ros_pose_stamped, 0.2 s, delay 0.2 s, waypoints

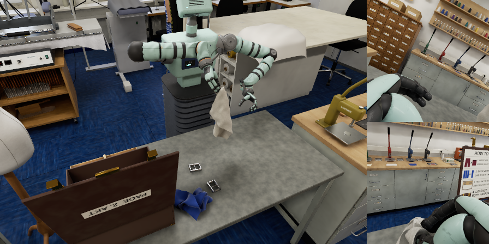R 511 -81 413, 41 46 -79, 74 -67 0, 0, tips 13 36 102, 18 47 104, 5 46 104. L 418 159 196, 43 -86 -27, -90 -43 -4, 55, tips 13 -6 105, 18 -73 105, 3 -73 105. Base. Camera 1308 -578 935, -74 30 -61, 38 92 -2
right_pose: {position: {x: 0.5115, y: -0.0810, z: 0.4134}, orientation: {x: -0.865, y: -0.385, z: -0.294, w: 0.132}}
right_gripper: {position: 0.0000}
right_thumb: {thumb_x: 0.0132, thumb_y: 0.0360, thumb_z: 0.1024}
right_index: {index_x: 0.0176, index_y: 0.0473, index_z: 0.1045}
right_middle: {middle_x: 0.0049, middle_y: 0.0458, middle_z: 0.1044}
left_pose: {position: {x: 0.4178, y: 0.1590, z: 0.1958}, orientation: {x: 0.668, y: -0.435, z: 0.519, w: 0.308}}
left_gripper: {position: 0.0547}
left_thumb: {thumb_x: 0.0126, thumb_y: -0.0059, thumb_z: 0.1046}
left_index: {index_x: 0.0177, index_y: -0.0731, index_z: 0.1055}
left_middle: {middle_x: 0.0032, middle_y: -0.0733, middle_z: 0.1053}
base: {forward: 0.0000, left: 0.0000, turn_left: 0.000}

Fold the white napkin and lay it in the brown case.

right_pose: {position: {x: 0.5123, y: -0.0832, z: 0.4150}, orientation: {x: -0.866, y: -0.384, z: -0.293, w: 0.131}}
right_thumb: {thumb_x: 0.0174, thumb_y: 0.0653, thumb_z: 0.0844}
right_index: {index_x: 0.0164, index_y: 0.0266, index_z: 0.0938}
right_middle: {middle_x: 0.0045, middle_y: 0.0352, middle_z: 0.0990}
left_pose: {position: {x: 0.4140, y: 0.1500, z: 0.1950}, orientation: {x: 0.676, y: -0.407, z: 0.539, w: 0.294}}
left_thumb: {thumb_x: 0.0128, thumb_y: -0.0058, thumb_z: 0.1045}
left_index: {index_x: 0.0177, index_y: -0.0732, index_z: 0.1055}
left_middle: {middle_x: 0.0032, middle_y: -0.0731, middle_z: 0.1052}
base: {forward: 0.0000, left: 0.0007, turn_left: 0.000}
